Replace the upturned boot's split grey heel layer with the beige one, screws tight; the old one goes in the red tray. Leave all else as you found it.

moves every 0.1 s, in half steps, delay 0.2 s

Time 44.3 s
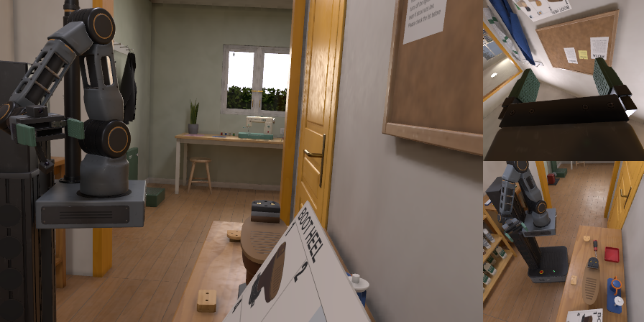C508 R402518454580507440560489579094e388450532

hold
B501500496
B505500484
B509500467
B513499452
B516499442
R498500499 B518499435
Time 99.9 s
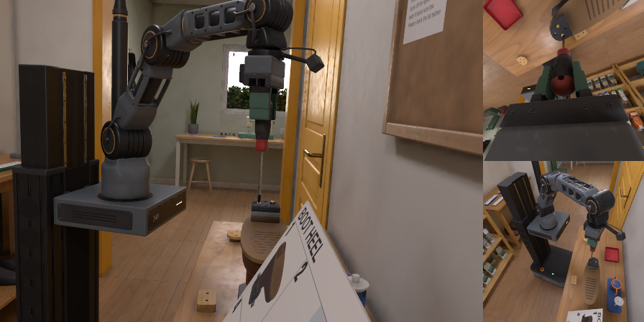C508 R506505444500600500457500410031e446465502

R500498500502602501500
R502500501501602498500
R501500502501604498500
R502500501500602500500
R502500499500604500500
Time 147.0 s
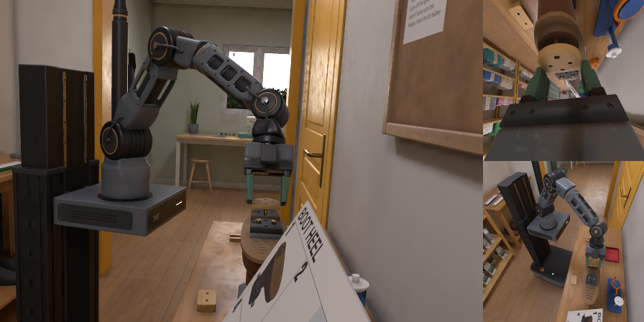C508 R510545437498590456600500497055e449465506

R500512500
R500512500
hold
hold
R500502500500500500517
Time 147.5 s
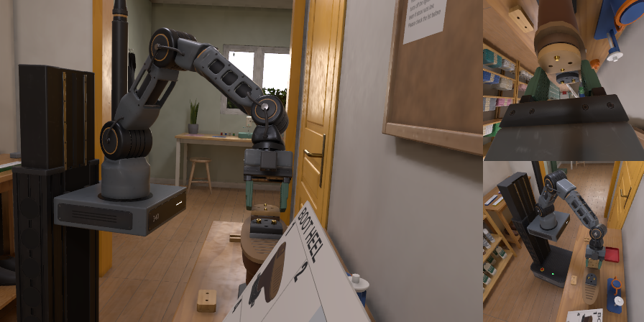C508 R510549437498590456600500497055e450466505

hold
hold
hold
hold
hold
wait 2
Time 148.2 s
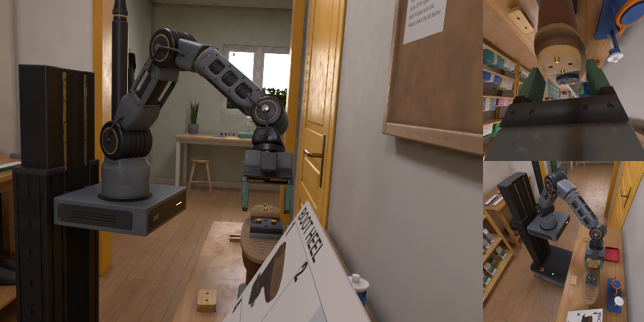C508 R510549437498590456600501497072e450466505

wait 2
R501476498
R500454492498500499500
R497452468496500499500
R495466438494500500500
R496492422494500500500
R496510420494500500500
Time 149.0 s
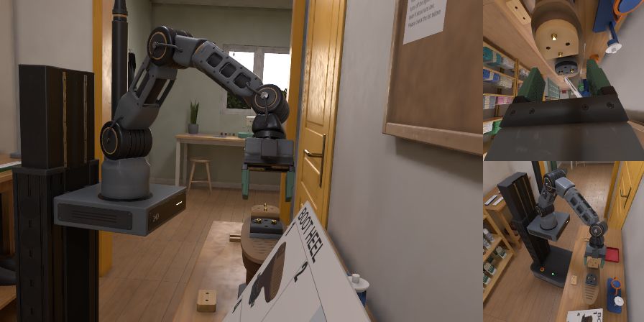C508 R510541434499589454600500497072e449465505

R497516432494500500500
R497512447
R498506472
R498502491498500499500
hold
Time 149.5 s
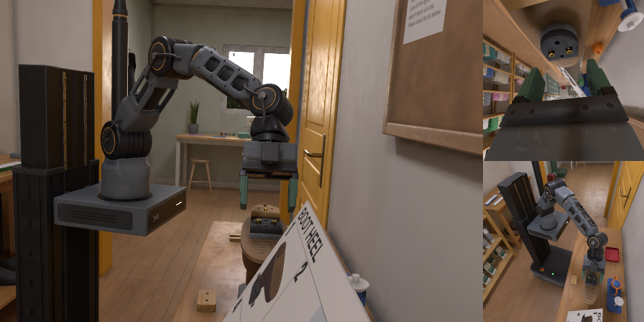C508 R509542415498587450600500497072e452473496

hold
R502516501
R502528501
R500528500
R500520500
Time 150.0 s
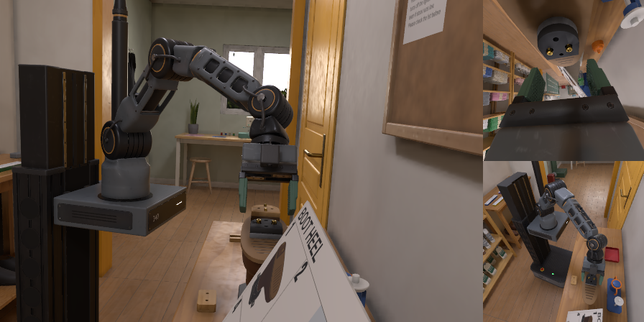C508 R509544414499586450600500497072e452474495

R500512500
hold
hold
hold
R500498500500500500460
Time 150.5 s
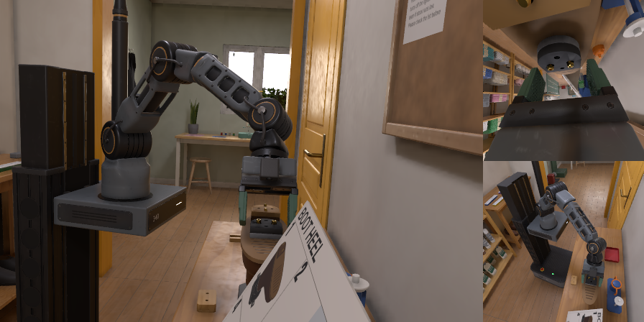C508 R509548414499586450600500497072e453475494

R500500500500500500460
R500500500500500500460
hold
R500500500500500500460
R500500500500500500460
R500500500500500500490
R500500500500500500490
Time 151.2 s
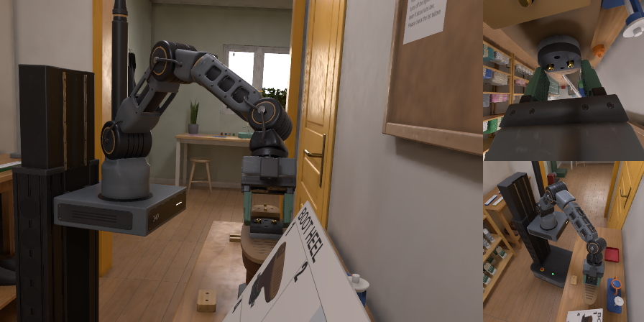C508 R509548414499586450600500497055e453475494

R500500500500500500490
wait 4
R499480502
R499460504
R500448523
R503446547
R504468574
R505498589
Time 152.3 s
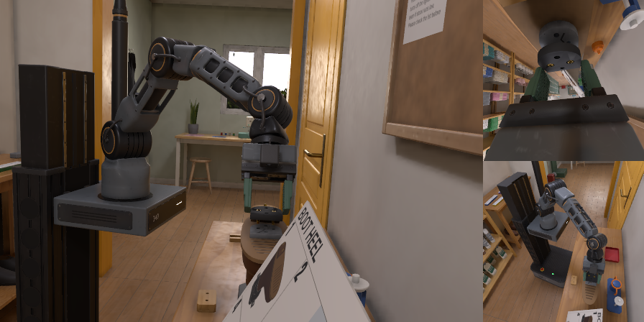C508 R509541416499586450600500497055e451472497

R506512581
R504512564
R500506535
R499502510
hold
